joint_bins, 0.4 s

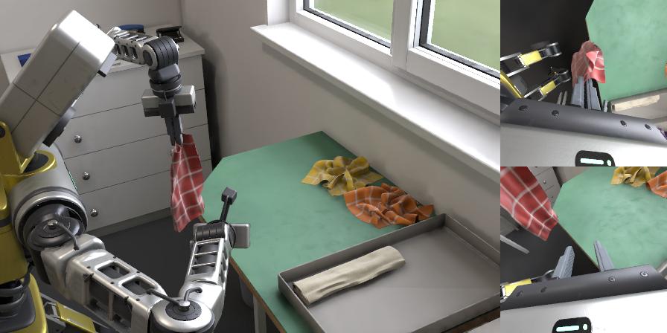R joints 92 71 -106 134 -107 22 10, 398 -103 105, 43 73 -53, 86 -51 0, 38. L joints 124 32 -92 106 120 -96 -42, 365 89 256, 5 0 -100, 89 -46 5, 3. Torso joints 298. Base. Camera 20 -1078 875, 35 79 -50, 90 -44 -5

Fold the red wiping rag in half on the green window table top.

128 128 128 128 128 128 128 89 135 128 122 135 133 135 185 0 128 128 128 128
